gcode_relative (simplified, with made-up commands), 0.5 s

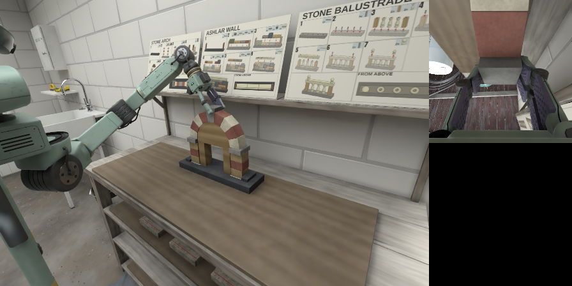R 760 -184 316, 0 -57 -82, 100 -1 0, 51. Base. Camera 125 -730 498, 70 61 -37, 64 -77 -7

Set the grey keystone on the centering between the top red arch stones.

G91 G1 X-0.2 Y3.1 Z3.0 A0.0 B0.0 C0.0 S62.7
